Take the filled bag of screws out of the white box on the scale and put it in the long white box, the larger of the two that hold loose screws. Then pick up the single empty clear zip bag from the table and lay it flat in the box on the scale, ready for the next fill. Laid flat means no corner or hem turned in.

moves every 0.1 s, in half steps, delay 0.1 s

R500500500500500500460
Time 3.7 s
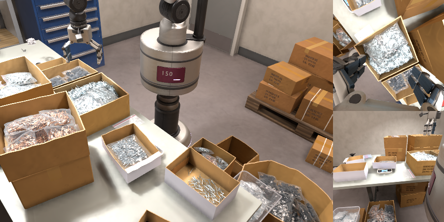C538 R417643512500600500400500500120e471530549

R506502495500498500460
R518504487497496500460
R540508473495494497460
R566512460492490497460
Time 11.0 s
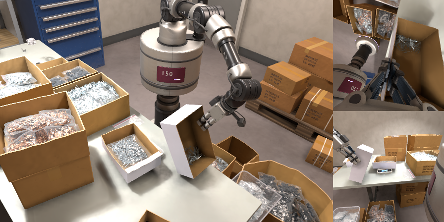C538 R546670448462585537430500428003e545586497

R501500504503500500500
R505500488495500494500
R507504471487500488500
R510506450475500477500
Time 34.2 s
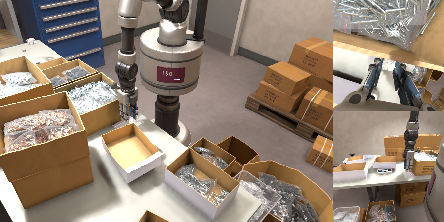C538 R466707495500600500571499570036e475562510

hold
R500500500
hold
hold
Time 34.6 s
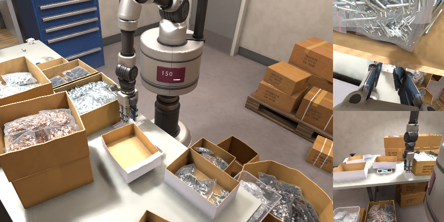C538 R466708495500600500571500570036e474563510

hold
R502510499500498500500
R503518500
R501524502500498500500
R500522500500498500500
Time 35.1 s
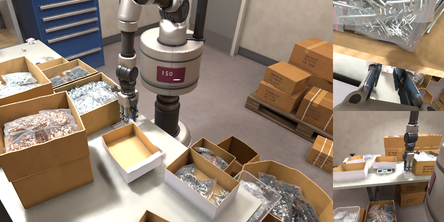C538 R466710495500600500571500571036e474566509

R500520500
R499516498
R500510500
hold
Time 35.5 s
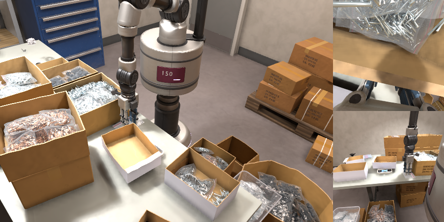C538 R466713495500600500570500571036e473568508

hold
R501508502500500500490
R500510503500500500490
R498510501500500500490
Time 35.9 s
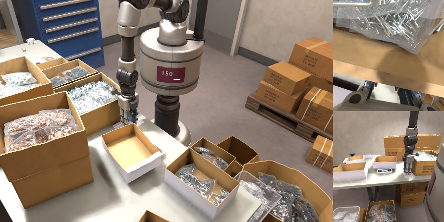C538 R466713495500600500570500571029e473568508

R500510500500500500490
R500510500500500500490
R501508502500500500490
R501504502500500500493
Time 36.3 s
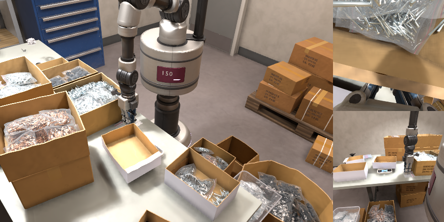C538 R466713495500600500570500571011e473569508

R501500502500500500494
R500492500
R500480500
R500464500
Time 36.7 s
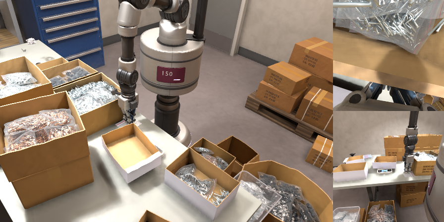C538 R466712495500600500570500571002e474567508

R500450500
R500438500
R500436500
R500442500
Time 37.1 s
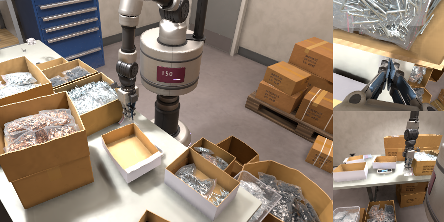C538 R466701495500600500570500571002e476557513

R500454500
R500474500
R500490500
hold
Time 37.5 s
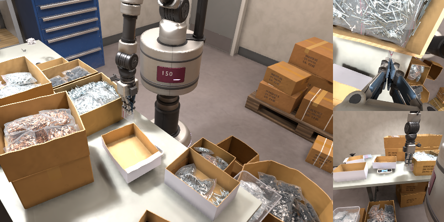C538 R466694495500600500570500571002e478551516

hold
R500488500
R500472500
R500444500
R500422497500498500500
